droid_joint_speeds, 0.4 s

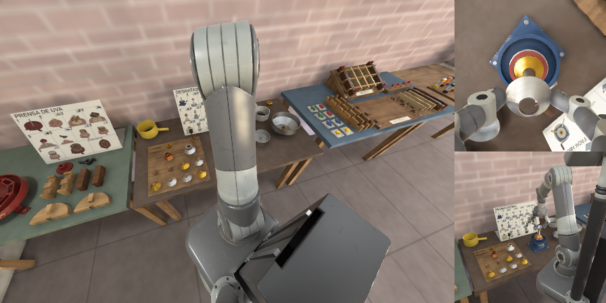R joints 19 17 -23 110 -7 63 -77, 449 -300 202, 3 0 -100, 97 24 3, 50, tips 0 -40 176, 30 95 176, 0 34 178, -30 95 176. Torso joints 700. Base. Camera -4 108 792, 45 -39 -80, -65 -76 0

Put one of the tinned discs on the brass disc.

[0.02, 0.04, 0.02, 0.03, 0.06, -0.07, 0.00, 0.77, 0.000, 0.000, 0.000, 0.000, 0.000, 0.000, 0.000, 0.000, 0.000, 0.000, 0.000, 0.000, 0.000, 0.000, 0.000, 0.000]
